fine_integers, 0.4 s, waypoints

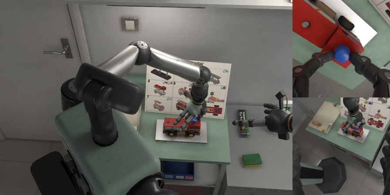R 549 -109 511, -9 78 -61, 97 -8 -24, 126, tips 0 -75 145, 23 74 147, 0 74 147, -23 74 147. L 588 203 115, 0 1 -100, 100 -9 -1, 20, tips 0 21 144, 23 -98 133, 0 -17 146, -23 -98 133. Base. Camera -109 -486 1443, 34 54 -77, 83 -56 -3
54930,-10872,51118,-17829,-14627,-6150,12610,0,-7530,14509,2303,7362,14674,0,7362,14675,-2303,7362,14675,58762,20320,11528,-23131,-21067,-105,2013,0,2089,14421,2303,-9781,13347,0,-1694,14572,-2303,-9834,13252,0,0,0

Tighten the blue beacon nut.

54907,-10866,51137,-17830,-14637,-6161,12610,0,-7528,14510,2303,7360,14675,0,7360,14675,-2303,7360,14675,58749,20339,11554,-25451,-18309,-67,513,0,-142,13460,2303,-8585,14101,0,1606,12872,-2303,-8855,14000,-4,11,-4
